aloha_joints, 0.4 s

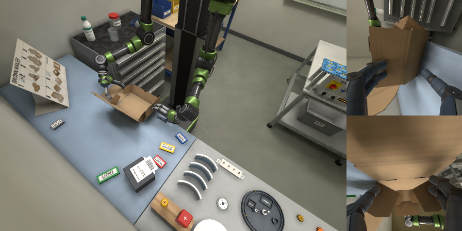R joints 19 1 80 61 -65 155, 493 -167 883, -8 76 -65, -100 -10 0, 101, tips 0 -60 146, 12 58 147, -12 58 147. L joints 19 1 87 32 -94 -99, 475 155 932, 15 -94 -31, -5 30 -95, 70, tips 0 44 146, 12 -43 146, -12 -42 147. Torso joints 750. Base. Camera 895 521 1711, -49 -29 -82, -59 80 7
[0.326, 0.013, 1.525, 0.553, -1.632, -1.733, 0.55, 0.000, 0.044, 0.146, 0.012, -0.043, 0.146, -0.012, -0.042, 0.147, 0.328, 0.022, 1.397, 1.065, -1.143, 2.712, 0.80, 0.000, -0.060, 0.146, 0.012, 0.058, 0.147, -0.012, 0.058, 0.147, 0.750, 0.000, 0.000, 0.000]

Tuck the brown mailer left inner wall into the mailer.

[0.325, 0.012, 1.526, 0.553, -1.632, -1.733, 0.55, 0.000, 0.044, 0.146, 0.012, -0.043, 0.147, -0.012, -0.043, 0.147, 0.330, 0.016, 1.405, 1.064, -1.146, 2.712, 0.80, 0.000, -0.060, 0.145, 0.012, 0.057, 0.147, -0.012, 0.058, 0.147, 0.750, 0.000, 0.000, 0.000]
